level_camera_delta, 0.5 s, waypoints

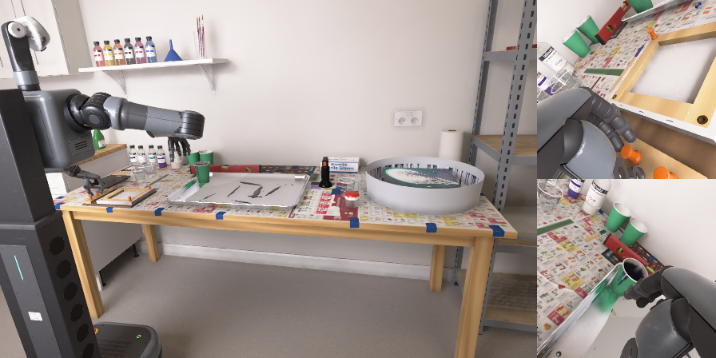R -464 380 1572, -2 100 0, 16 0 99, 96, tips 17 -13 122, 29 104 124, 6 107 125, -18 107 121. L -936 561 1637, 4 100 6, -71 7 -70, 27, tips 16 -25 124, 25 -68 125, 6 -69 124, -13 -40 67. Base. Camera 603, -2 31 95, 100 6 0

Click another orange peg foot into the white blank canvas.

Rt500500500i500501500m500500500r500500500 L500500500500500500488t500493500i500507500m500507500r500500500 B500500500
